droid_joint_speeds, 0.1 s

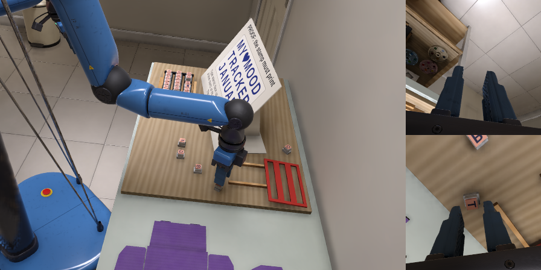R joints 59 12 85 0 -98 15, 300 -586 69, 0 0 -100, 96 27 0, 28. L joints -21 -29 133 -2 -89 7, 298 140 127, 25 -7 -97, 23 97 -1, 28. Torso joints 772. Base. Camera -299 -960 839, 59 46 -67, 69 -71 12

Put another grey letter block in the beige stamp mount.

[-0.01, -0.01, -0.06, 0.00, 0.07, 0.01, 0.70, 0.01, 0.00, 0.00, 0.00, 0.00, -0.01, 0.70, 0.000, 0.000, 0.000, 0.00]
